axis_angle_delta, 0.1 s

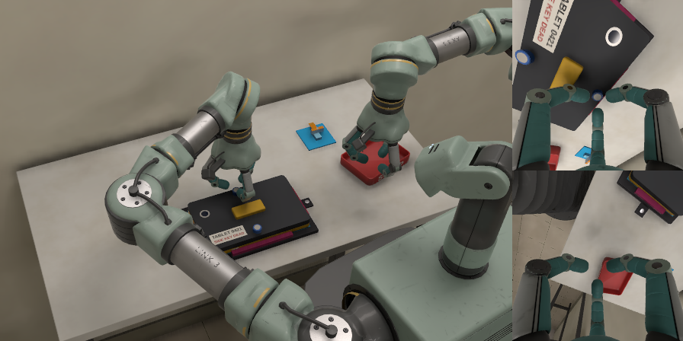R 366 -152 122, 0 0 -100, 99 -16 0, 30, tips 0 -23 133, 20 11 132, -20 11 132. L 509 82 50, 0 0 -100, 59 81 0, 27, tips 0 22 133, 19 -10 133, -19 -10 133. Base. Camera -311 568 1081, 58 -38 -72, -53 -85 1

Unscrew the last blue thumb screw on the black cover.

right position: 0.0 0.0 0.0; rotation: -0.32 0.02 -0.95 0.1; gripper: 3.0; thumb: 0.0 0.0 0.0; index: 0.0 0.0 0.0; middle: 0.0 0.0 0.0
left position: 0.0 0.0 -0.2; rotation: 0.00 0.00 -1.00 33.0; gripper: 2.7; thumb: 0.0 0.0 0.0; index: 0.0 -0.1 0.0; middle: 0.0 -0.1 0.0
base: 0.0 0.0 0.0
